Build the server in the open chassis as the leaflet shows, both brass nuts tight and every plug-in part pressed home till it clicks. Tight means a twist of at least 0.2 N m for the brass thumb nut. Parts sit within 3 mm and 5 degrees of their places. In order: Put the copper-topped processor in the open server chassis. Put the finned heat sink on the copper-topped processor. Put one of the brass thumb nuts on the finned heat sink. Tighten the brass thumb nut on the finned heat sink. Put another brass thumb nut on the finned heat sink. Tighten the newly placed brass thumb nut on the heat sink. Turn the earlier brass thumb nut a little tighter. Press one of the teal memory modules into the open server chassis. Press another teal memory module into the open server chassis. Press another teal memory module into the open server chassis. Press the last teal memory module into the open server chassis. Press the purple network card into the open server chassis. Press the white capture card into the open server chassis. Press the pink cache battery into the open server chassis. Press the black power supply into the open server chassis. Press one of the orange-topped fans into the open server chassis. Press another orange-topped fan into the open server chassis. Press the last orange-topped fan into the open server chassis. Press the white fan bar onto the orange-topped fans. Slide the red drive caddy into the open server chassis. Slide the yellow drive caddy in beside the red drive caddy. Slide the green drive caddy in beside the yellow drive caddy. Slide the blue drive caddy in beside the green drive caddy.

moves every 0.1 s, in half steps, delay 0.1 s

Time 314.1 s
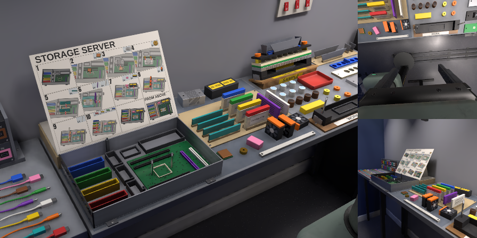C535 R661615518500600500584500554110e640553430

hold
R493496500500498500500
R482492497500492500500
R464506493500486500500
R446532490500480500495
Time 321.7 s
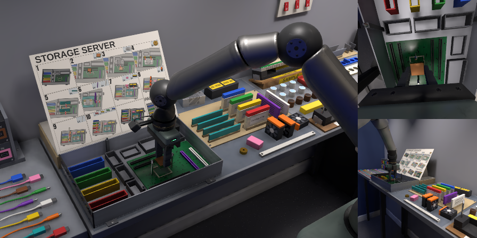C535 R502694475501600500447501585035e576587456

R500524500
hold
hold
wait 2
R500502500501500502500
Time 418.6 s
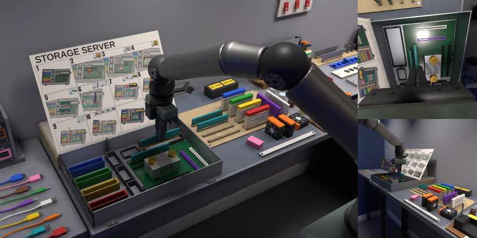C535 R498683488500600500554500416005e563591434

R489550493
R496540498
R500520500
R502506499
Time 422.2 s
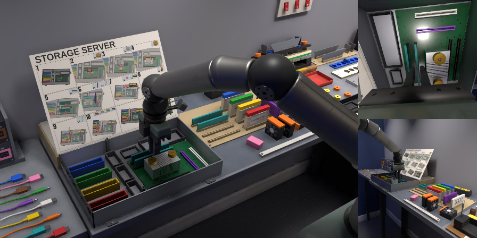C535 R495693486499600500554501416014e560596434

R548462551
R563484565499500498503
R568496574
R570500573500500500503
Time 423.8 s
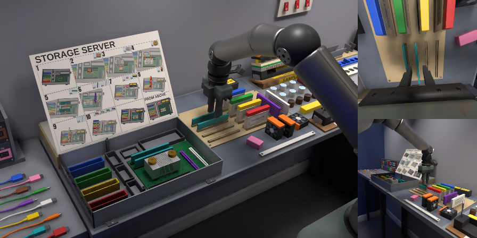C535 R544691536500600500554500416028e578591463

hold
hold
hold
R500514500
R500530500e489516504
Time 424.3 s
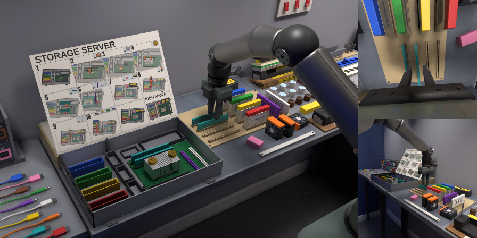C535 R544692536500600500554500416028e578591464

R502532499e489516504
R501524497
R500514500
hold
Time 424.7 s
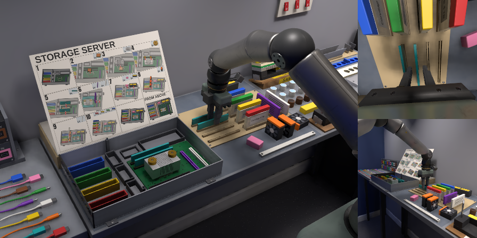C535 R544698536500600500554500416028e576594464

R500500500
R499500498500500500472
R500500500
hold
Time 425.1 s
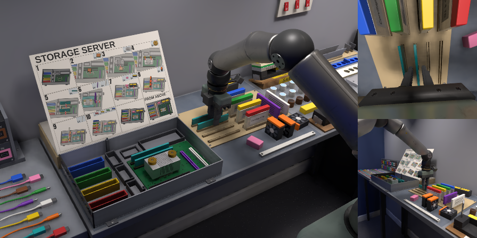C535 R544699536500600500554500416007e576594465

hold
hold
hold
R500480500
R499456498
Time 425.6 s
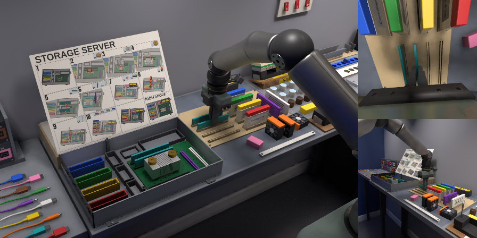C535 R544698536500600500554500416005e576594465

R494438490
R490430478
R478436455
R464452431
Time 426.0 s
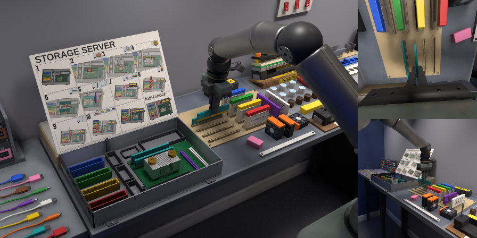C535 R542684533500600501554501416005e578588460

R458474416
R457490410
R455498411
R454500409
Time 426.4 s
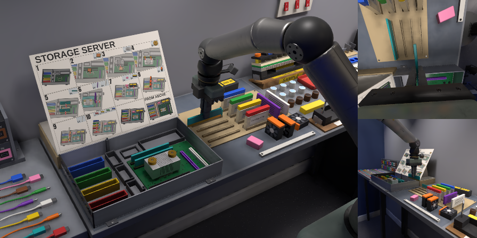C535 R533679514500600501554501416005e578580447

R454500409
R454498409
R454500409
R454500409
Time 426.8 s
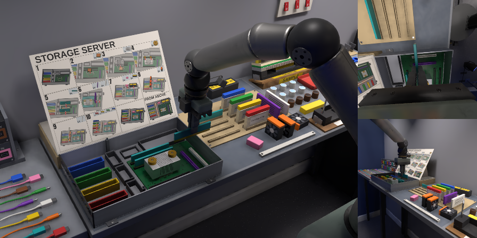C535 R522679493500600500554501416005e576577436

R455500411
R456502412
R462518423
R468534437
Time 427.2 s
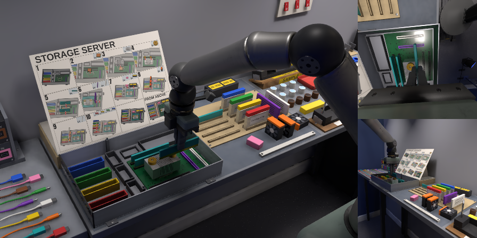C535 R513680473500600501554501416005e575576425

R478548457
R488554475498500501500
R496550489
R498540497
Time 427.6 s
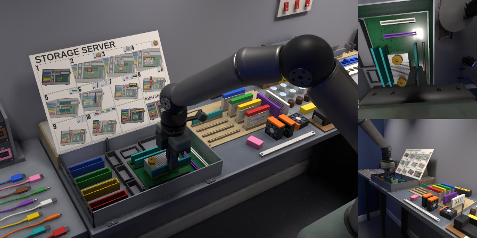C535 R508691465500600500554500416005e570580422

R499522498
hold
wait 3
R498502501
R498506501502500499500
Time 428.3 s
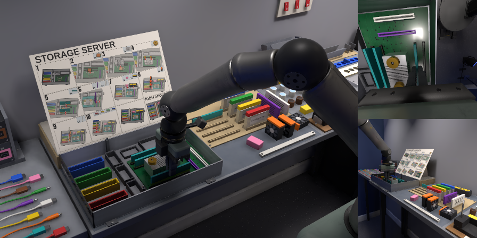C535 R508695464500600500554500416005e568582422

R498508501
R499506498
R500506500
R500508500
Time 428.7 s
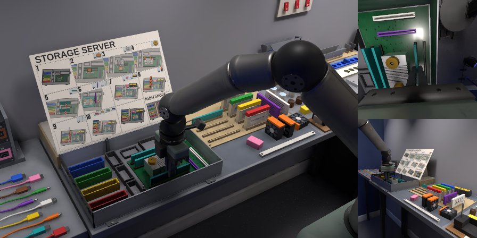C535 R508696465500600500554500416005e567583422

R500512500
R502516499
R502520499
R502526499
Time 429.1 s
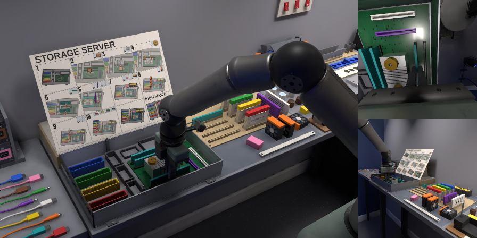C535 R508698465500600500554500416005e566584423

R502532499
R503538498
hold
hold
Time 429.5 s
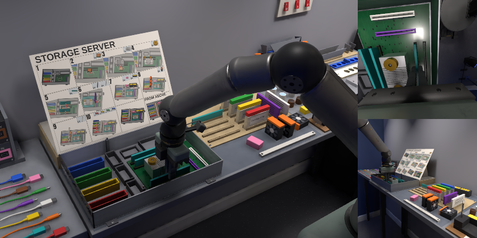C535 R508698465499600501554501416005e566584423

R502522499
R500510500
R500502500
R500498500500500500513
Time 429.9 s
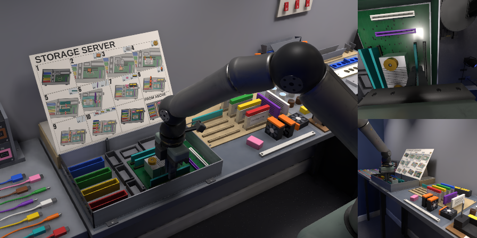C535 R508698465500600500554500416005e566584422

R500496500
hold
hold
hold
hold
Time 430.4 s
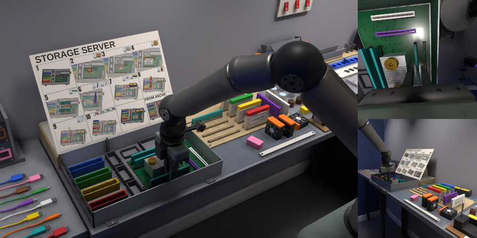C535 R508697465500600500554500416018e567584422

R500480500
R502458503
R506440515e520476495
R512434532e523476503
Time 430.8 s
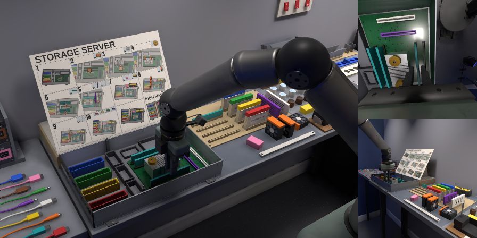C535 R508691465500600500554500416018e568581422

R523450560e520484523
R535476584499500498503
R536496595
R537506596
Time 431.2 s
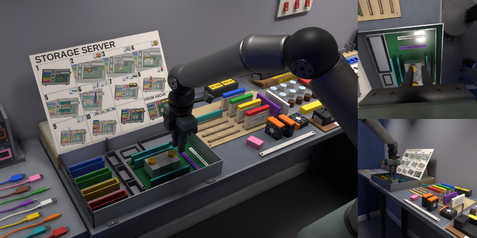C535 R514682480500600500554500416021e573578426

R537512596
R537512596
R539514595
R539512595501500502503
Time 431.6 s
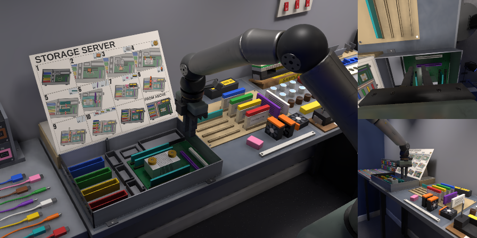C535 R523684502500600500554500416021e573581439

R537512596
R537512596500500500503
R537512596
R538512594
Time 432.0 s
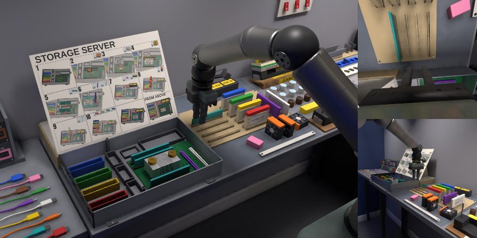C535 R531687523500600500554500416025e574587453

R535510584
R528510572
R519516549
R512520528500500500503
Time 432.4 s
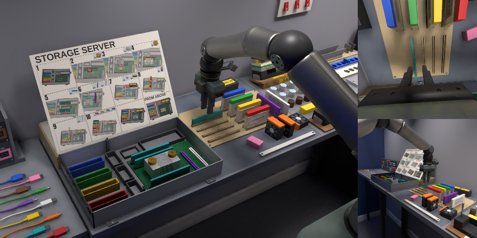C535 R538689541500600500554500416025e576595465

R505514513
hold
hold
hold
hold
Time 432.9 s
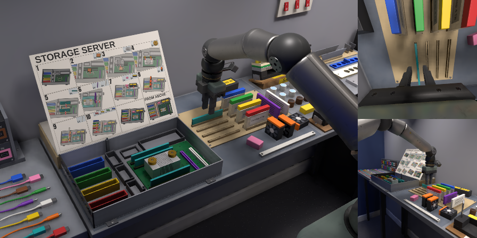C535 R539692544500600499554499416028e576598469

R500514500
R499526498
R501530497
R502522499
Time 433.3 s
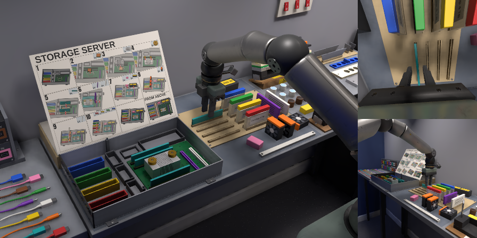C535 R539696543500600499554499416028e575600469

R501512502
hold
hold
R500498500501500502472
hold
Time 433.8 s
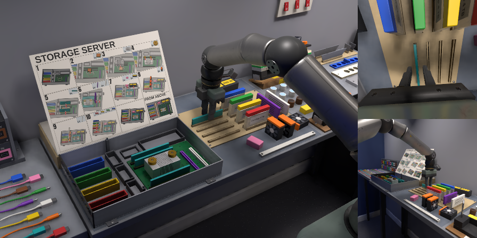C535 R539698543500600499554499416028e575601470

hold
hold
hold
hold
R500478500
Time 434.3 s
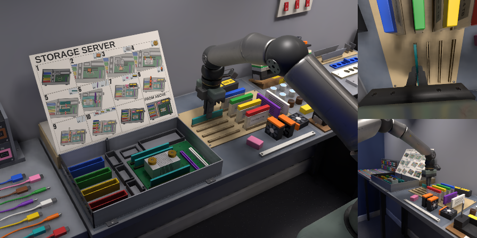C535 R539698543499600500554500416005e575600470

R498454497
R495434487
R490426471
R480436442
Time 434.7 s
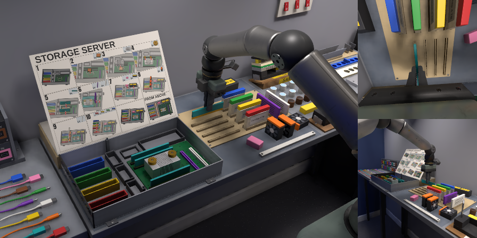C535 R539687541499600500554501416005e577596467

R471458415
R468480401
R467492399499500498500
R466498397
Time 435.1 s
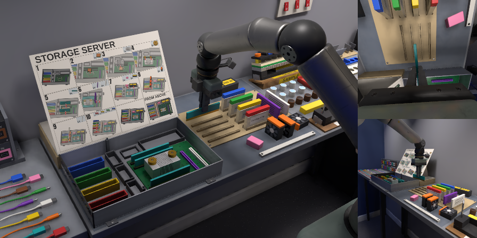C535 R532679522499600500554501416005e577585454

R466500397
R466498397e495476436
R466498397
R465498396
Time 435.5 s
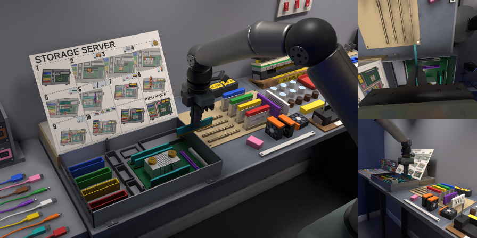C535 R525678499500600500554500416005e576578439

R466498397
R466500397
R465502400
R468514410
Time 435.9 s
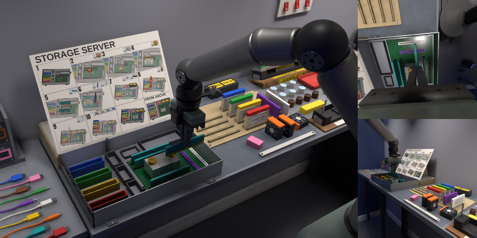C535 R517678476500600500554500416005e577574427

R475530422
R481546444
R489556465
R494554485
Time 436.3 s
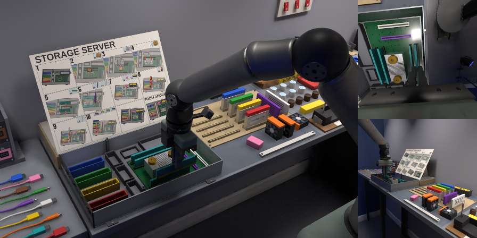C535 R512686461500600500554500416005e574575419

R497542495
R500524500
hold
hold
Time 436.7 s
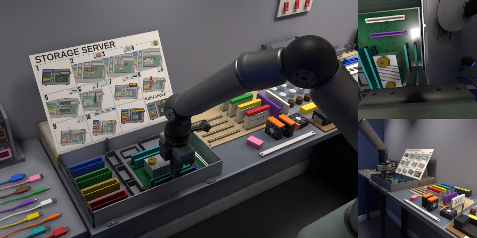C535 R511694459500600500554500416005e570579419

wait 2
R500502500
R500506500
R500508500
R500508500
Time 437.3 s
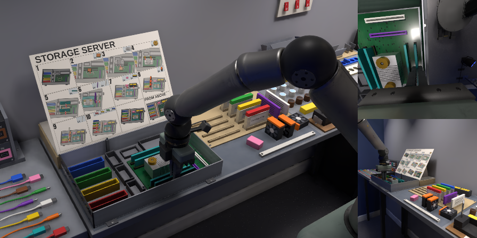C535 R511694459500600500554500416005e570579419

R500508500
R500510500
R500512500
R502516499
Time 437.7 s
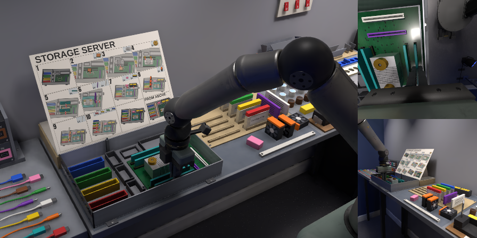C535 R511697460500600500554500416005e569580420

R502518499
R502526499
R502532499
R503536498
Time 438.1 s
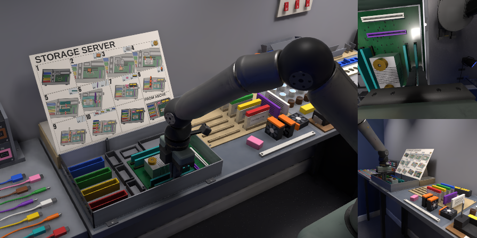C535 R511697460499600500554500416005e569581420

R503536498
R503536498
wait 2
R502522499
R502510499
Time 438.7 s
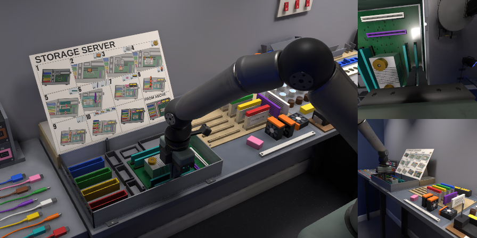C535 R511697460499600500554500416005e569581420

R502502499
R500498500500500500510
R500498500500500500507
hold
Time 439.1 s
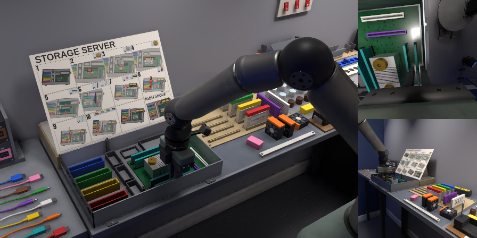C535 R511697460499600500554500416015e569580420

hold
hold
hold
R500478500
R504454502500498500500
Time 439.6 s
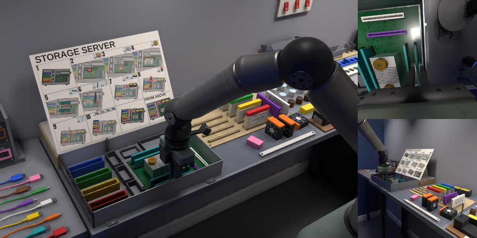C535 R511696459499600500554500416012e569580420

R512438514500494500500
R523432528500488500500
R541444550500478500500
R558466568500470500503
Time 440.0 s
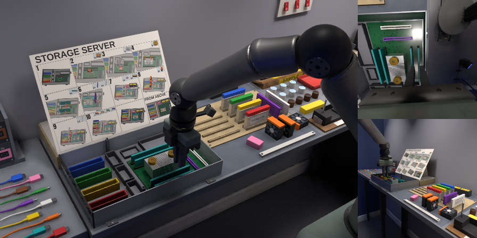C535 R515682464499600500560501420012e576574420

R564486578499466498500
R568496581499464498500
R568500581500464500500
R568500581500464500503
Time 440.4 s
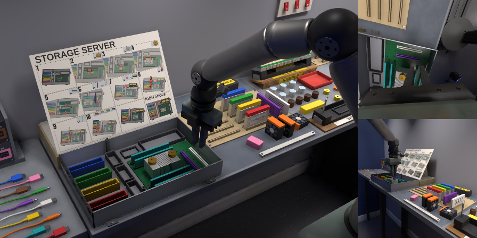C535 R530679482500600499579500439015e584569430

R566500582502464499500
R566502582502464499500
R568502581500464500500
R569500583500464500504
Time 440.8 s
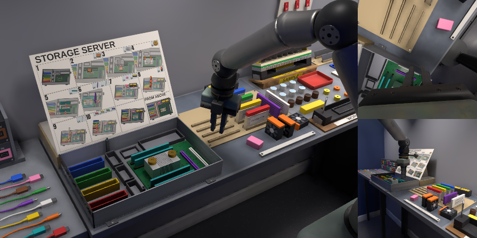C535 R545679500500600500593500463018e589568440

R569500583500464500500
R568502581500464500500e519510545
R568502581500462500500
R566500582500462500503
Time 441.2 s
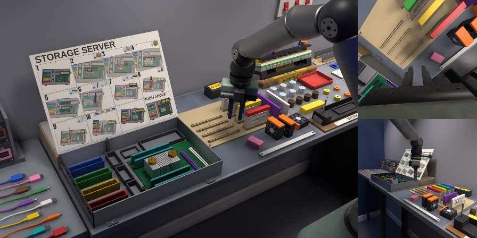C535 R560679518500600499600500490022e595570451

R569500583502464499500
R568500581502464499500
R567500579500464500500
R569502583500464500504
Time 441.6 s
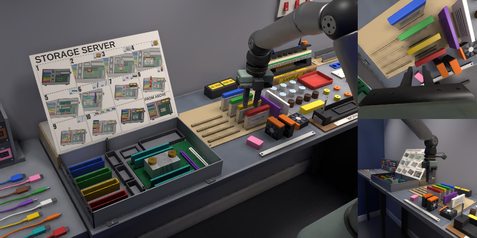C535 R575679537500600500598500519025e601573462

R568502581500464500500
R565502580501466502500
R557508571501468502500
R550516559502474499503
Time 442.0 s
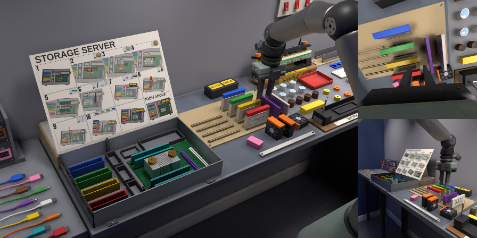C535 R590680555500600499590501544029e608579475

R530526536502484499500
R512532516
R502522503500498500500
hold
